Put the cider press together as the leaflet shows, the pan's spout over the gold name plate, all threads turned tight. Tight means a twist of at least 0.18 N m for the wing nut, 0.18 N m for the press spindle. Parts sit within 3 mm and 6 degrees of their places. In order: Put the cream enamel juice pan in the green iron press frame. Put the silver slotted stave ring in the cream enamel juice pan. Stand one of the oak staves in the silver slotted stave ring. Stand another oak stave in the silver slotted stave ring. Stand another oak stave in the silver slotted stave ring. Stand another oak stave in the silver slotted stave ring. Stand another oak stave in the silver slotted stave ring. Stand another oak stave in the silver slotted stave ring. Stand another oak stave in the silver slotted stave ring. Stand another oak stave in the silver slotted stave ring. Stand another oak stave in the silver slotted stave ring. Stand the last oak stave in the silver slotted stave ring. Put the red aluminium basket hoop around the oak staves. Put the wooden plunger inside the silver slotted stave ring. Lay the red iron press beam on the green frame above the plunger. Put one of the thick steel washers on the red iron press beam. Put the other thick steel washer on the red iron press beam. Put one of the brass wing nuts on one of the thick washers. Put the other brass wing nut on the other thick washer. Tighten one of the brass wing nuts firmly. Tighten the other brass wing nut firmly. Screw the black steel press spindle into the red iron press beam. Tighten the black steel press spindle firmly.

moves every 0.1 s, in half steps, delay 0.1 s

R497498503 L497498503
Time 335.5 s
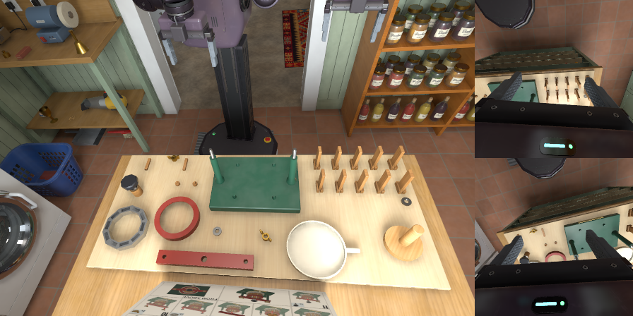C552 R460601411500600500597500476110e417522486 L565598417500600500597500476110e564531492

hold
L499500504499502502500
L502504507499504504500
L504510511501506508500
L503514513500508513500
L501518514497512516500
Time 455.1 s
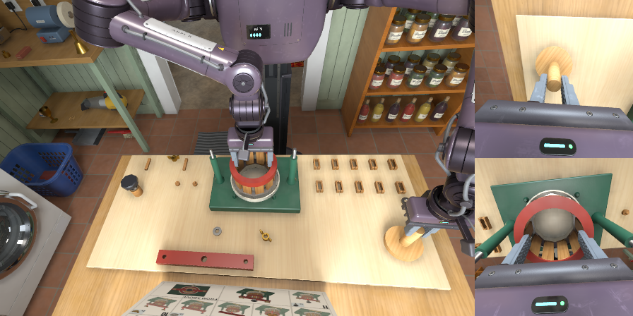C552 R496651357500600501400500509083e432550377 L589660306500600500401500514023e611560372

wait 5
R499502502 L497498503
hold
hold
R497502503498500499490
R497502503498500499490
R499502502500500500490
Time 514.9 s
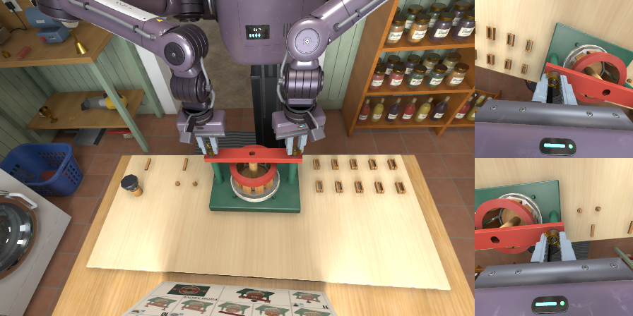C552 R468636360500600500405500531019e408544396 L524637355500600500400500507019e585526376

R502498501499612502500e501502496 L502498504498610499500
R502498501499612502500e504492498 L502498504498610499500
R502498501499614502500e504494498 L502498504500610500500e492496501
R502498501499614502500 L502498504500612500500e504510493
R502498501500612500500e504498498 L502498504501612498500
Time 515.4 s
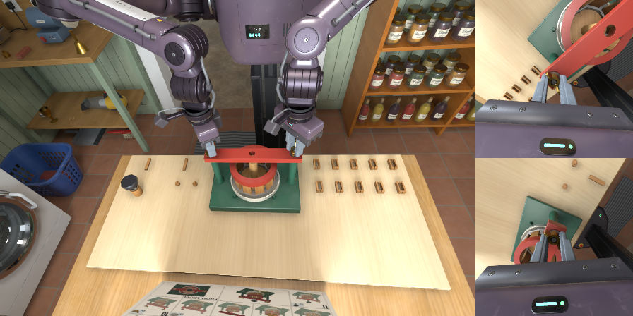C552 R468637360500600500483500599019e408544396 L524637355500600500458500591019e583523378

R502498501500612500500e506492499 L502498504501610498500e498504496
R500498503500606500500 L502498504500602500500
R502498501500566500500 L502498504500566500500
R502498501500524500500
L502498504500508500500
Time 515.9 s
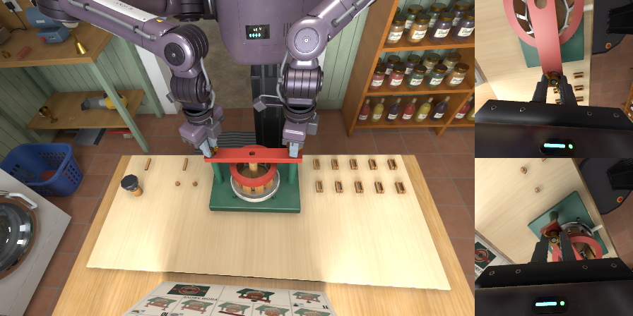C552 R468637360500600500559500581019e408544396 L524637355500600500535500594019e582522379

hold
R502498501500506500535 L502498504500506500535
hold
hold
L502498504500504500500
hold
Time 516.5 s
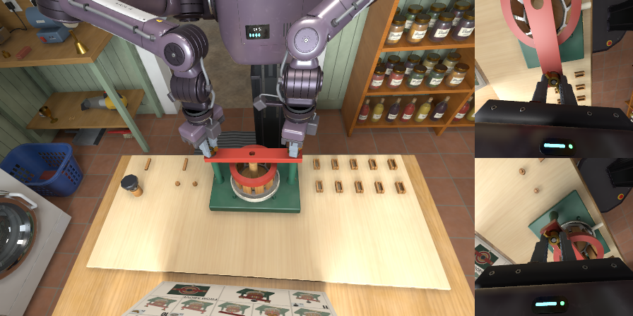C552 R468636360500600500560500580034e408544396 L524637356500600500536500593029e582522379

hold
hold
hold
R502496504 L502496501
R502478504e503484505 L502482501
R500462503499498502500e505468512 L502464501500498500500
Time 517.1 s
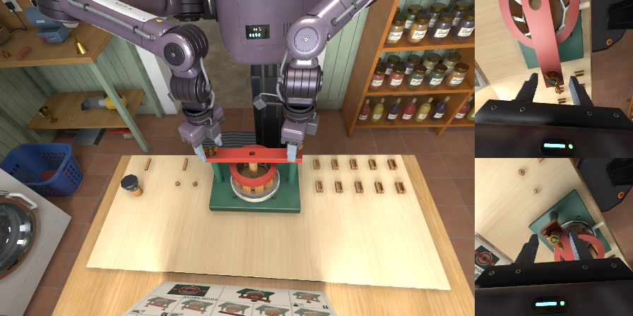C552 R468636360500600501561499579054e408543397 L524636355500600500537500593054e582522380

R493458502499492502500e502464520 L506452502500490500500
R479466503500482500521e495476525 L515450504500476500500
R446492499500458500500e475498534 L530464502500444500500
R414518496500434500500e461512543 L545482499500416500500
R397536495500420500500e457516548 L550498500500406500500
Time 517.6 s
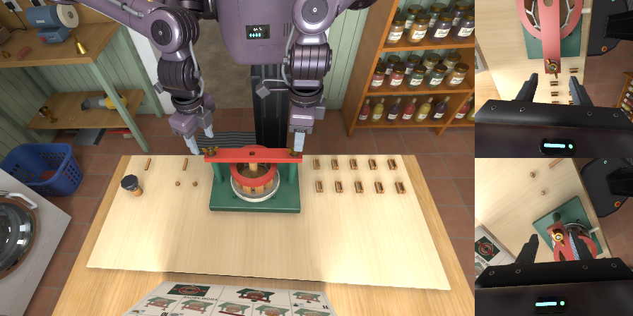C552 R459629360500600500540500592057e403539406 L529625355500600500506500600054e592519384

R390544497500414500500e460524548 L550506500500404500500
R389548499499414502500e464530543 L550508500500404500500
R389550499499414502500e469532537 L551510501500406500500
R390552497499412502500e474530531 L551514501500406500500e549538497
R392554496499414502500e478536526 L550516503500406500500e553552492
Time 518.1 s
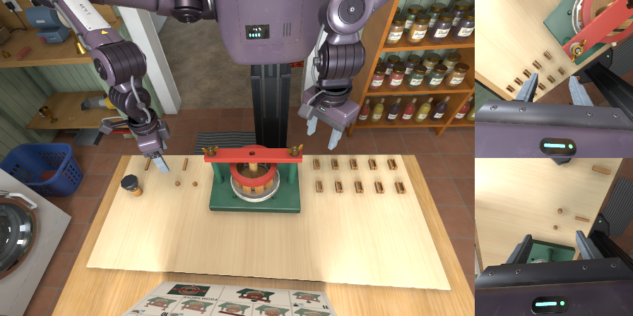C552 R428643358501600500461500592075e393547419 L542627355500600500424500565054e606527385

R392554496499416502500e478548523 L552518500500404500500
R395554498499416502500e480558517 L554520498500400500500
R409546500499428502500e487550510 L554520501501396498500
R436532501499450502500e492532506 L554520501501396498500
R466516500497472503500e497518500 L556522502498398499500
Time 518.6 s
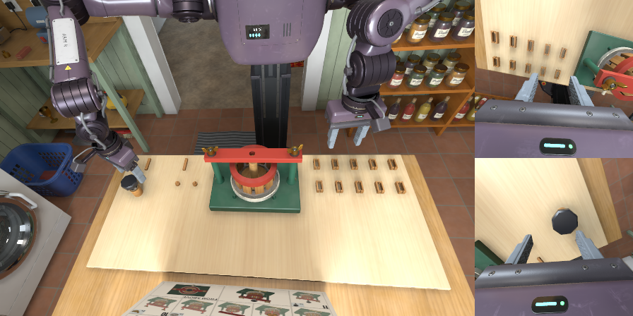C552 R401657357501600501409501542075e387560425 L556633354500600501403500474054e619538388

R490504499e500506497 L557524501498400499500
R502498501499498502500 L550522500500412500500
L536514501500436500500
L520508501500462500500
R499498502500500500500 L507502501500484500500
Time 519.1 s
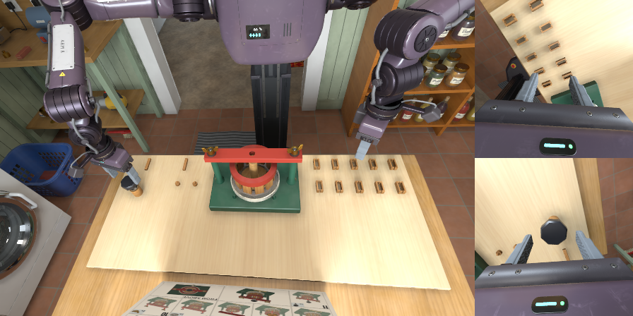C552 R398659357500600500406500534075e387561425 L569638354500600500450500414054e627545392

hold
R502498501 L500498503
hold
hold
hold
R503498503
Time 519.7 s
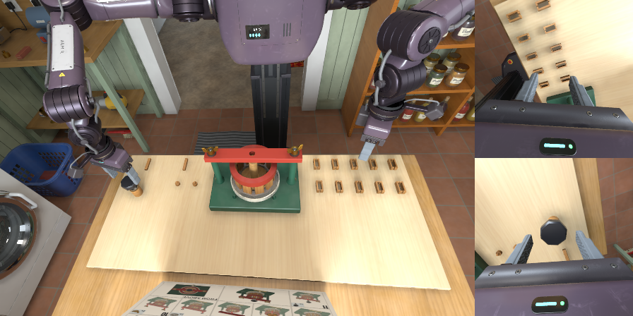C552 R398659357500600500406500534075e387561425 L569638354500600500453500412054e628545392

hold
hold
R502514501
R502530501e503514484
R502530501e503516484
R500522503500500500460e502516488
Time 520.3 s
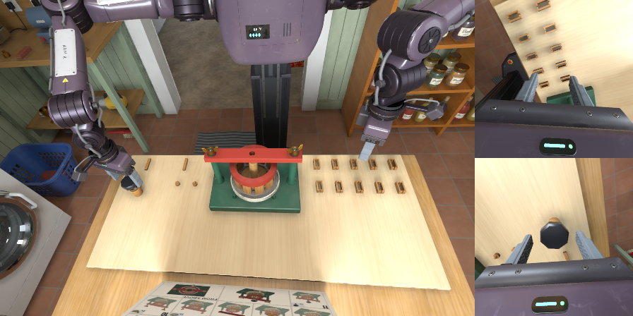C552 R398664357500600500406500534075e387563423 L569638354500600500453500412054e628545392

R500510503500500500460
R500502503500500500460
hold
R503498503500500500460
R502498501500500500460
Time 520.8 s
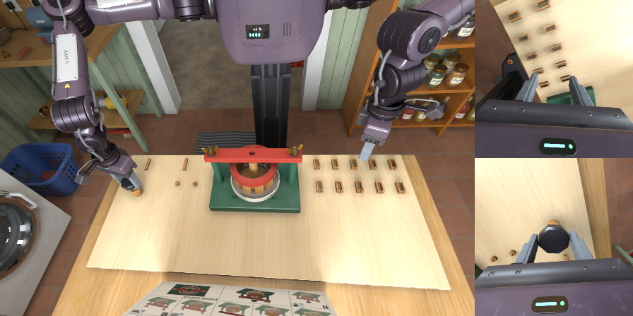C552 R398665357500600500406500534053e387564423 L569638354500600500453500412054e627545392

R502498501500500500490
R502498501500500500490
R502498501500500500490
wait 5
R502480501
R503460503e497502510
R506436502499498502500
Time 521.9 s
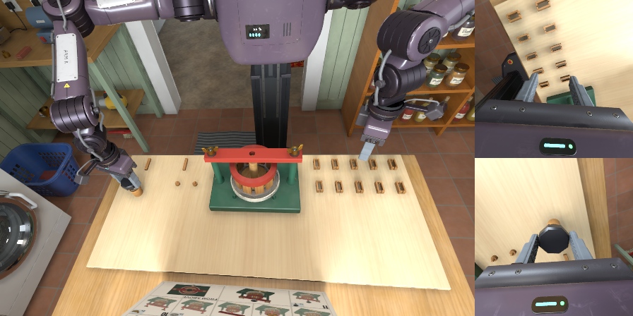C552 R398663357500600500406500534053e387565425 L569638354500600500453500412054e627545392

R512420502500490500500
R540410492500466500500
R571414486500440500500e512462473
R594424484500420500500e520454457
R607432485500410500500e525452451
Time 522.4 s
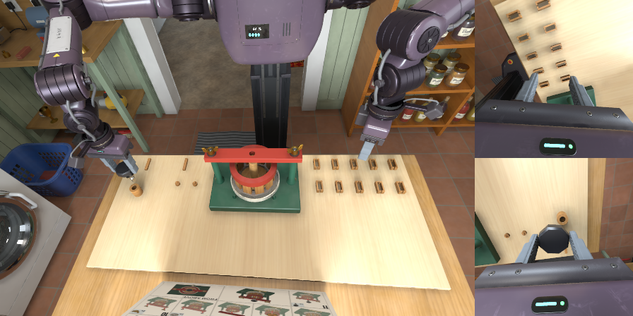C552 R409641355500600499400500501053e389558422 L569638354500600500453500412054e627545392

R612442487500402500500e535448443
R615448490500398500500e545432443
R619454495501398498500e549436444
R618456499501398498500e555438447
R618460502500396500500e562436450
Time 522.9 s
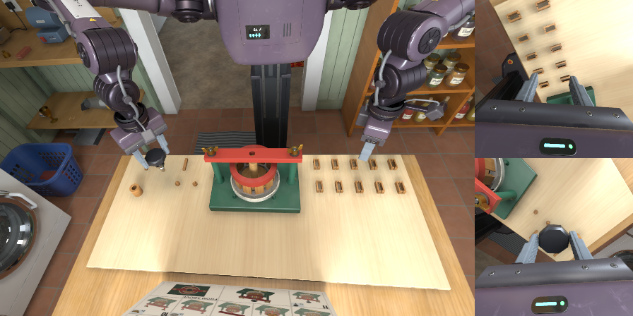C552 R441627351500600500442500418053e400541409 L569638354500600500453500412054e627545392

R617466504500398500500e567442454
R617470509501398498500e568456455
R616472514501396498500e569462458
R615476518501398498500e572464461
R612480518500402497500e576468465
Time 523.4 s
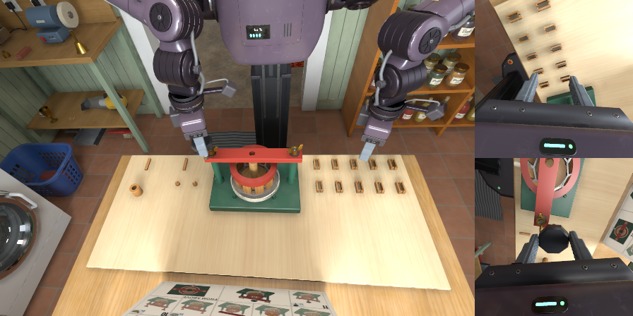C552 R473619353499600500538501408053e419528397 L569638354500600500453500412054e628545392

R600490521498412499500
R583498520500424500500
R557506516501448498500
R532512511501470498500
R510508506498486499500
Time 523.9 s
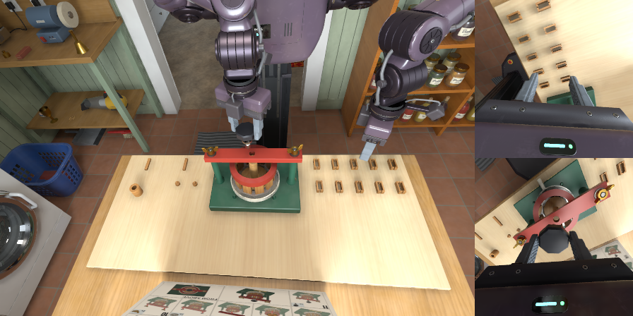C552 R496618357499600500588501453053e433524391 L570638354500600500453500412054e627545392

hold
hold
hold
hold
R499498502
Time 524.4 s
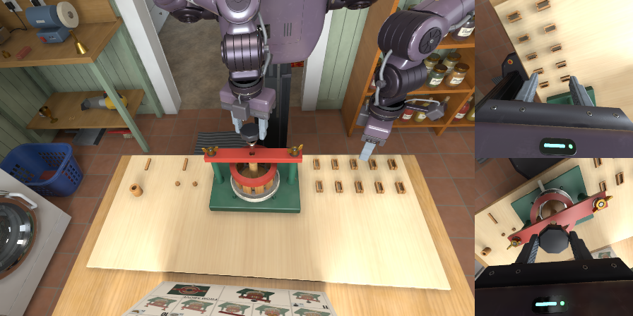C552 R497619358500600500590500456053e433524391 L569638354500600500453500412054e628545392

R496500502
R494500501
hold
hold
hold
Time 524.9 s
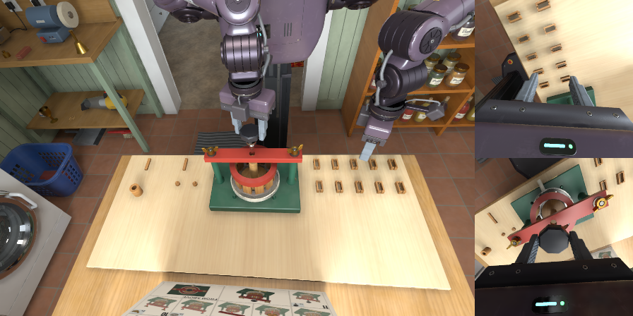C552 R496619357500600500590500456053e433524391 L569638354500600500453500412054e628545392

R497504503
R497510503
R497518503
R499526504
R499530504
R497530503
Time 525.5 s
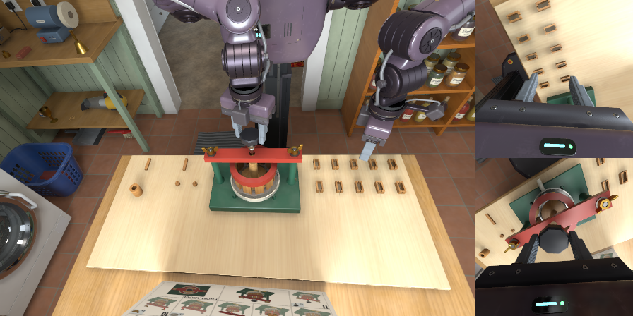C552 R496625358500600500590500456053e434527389 L569638354500600500453500412054e628545392

R497522503
R497512503
R497506503
hold
hold
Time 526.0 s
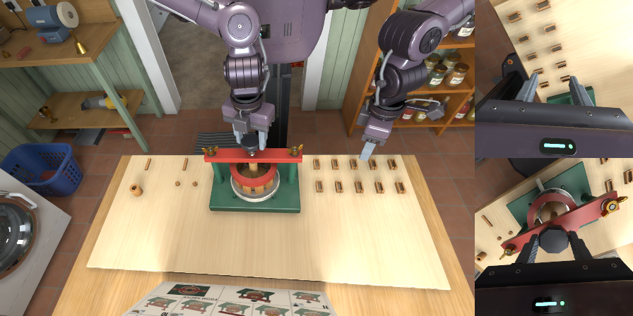C552 R496629358500600500590500456053e434528387 L569638354500600500453500412054e628545392

hold
R497504503501546498500
R497504503501594498500
R497504503500608500500e493522489
R497504503500610500500
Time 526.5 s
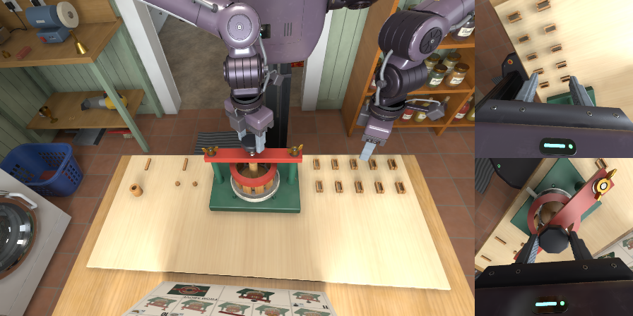C552 R496629358500600500553500415053e432532386 L569638354500600500453500412054e627545392

R497504503500612500500
R497504503500612500500
R497504503500610500500e493522489
R499504504500610500500e501506496
R499504504500612500500e501500498
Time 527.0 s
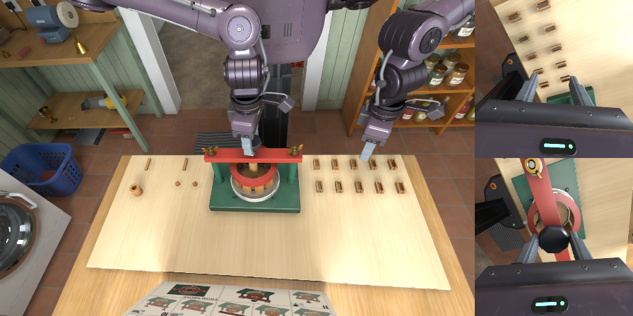C552 R496629357500600500452500412053e431536384 L569638354500600500453500412054e628545392

R499504504500610500500
R499504504500610500500e501500498
R499504504500610500500
R499504504500612500500e498508496
R499504504500612500500e506496499
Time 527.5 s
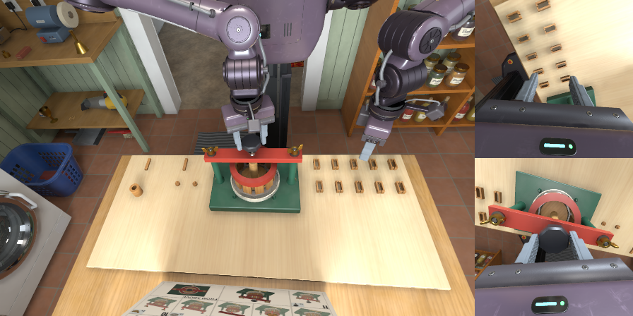C552 R496629357500600500400500498053e430537383 L569638354500600500453500412054e628545392

R499504504500610500500
R499504504500610500500e503502497
R499504504500610500500e506498499
R501504506500612500500
R501504506500612500500e503504497
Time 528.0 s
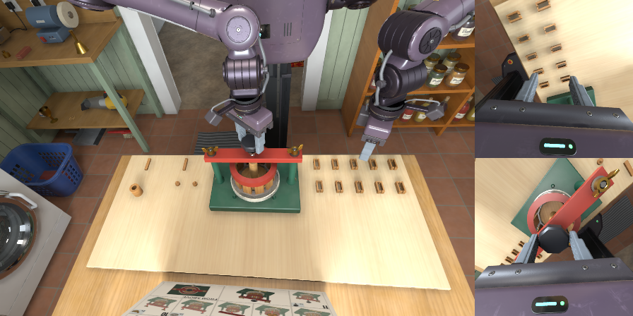C552 R496629357500600500450500586053e430537383 L569638354500600500453500412054e628545392

R501504506501610498500e506496499
R501504506501610498500
R500504503500610500500e503502497
R500504503500610500500e504500498
R500504503500612500500e498508496
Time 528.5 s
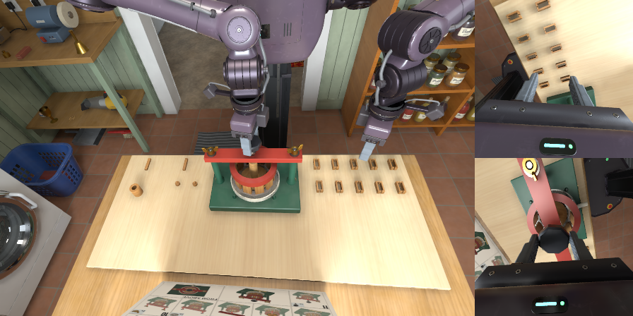C552 R496630358500600500550500587053e431536383 L569638354500600500453500412054e628545392

R500504503500612500500e501500498
R500504503500604500513
R500504503500564500500
hold
R500504503500504500500
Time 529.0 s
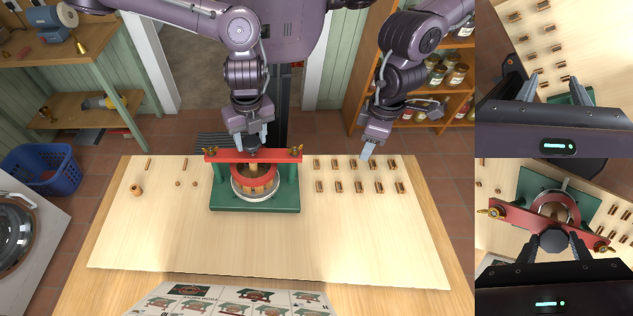C552 R496630358500600500594500533055e430538383 L569638354500600500453500412054e627545392

hold
hold
R497498503498492499500e500494503
R497498503498452499500e503486505
R497498503500412500500
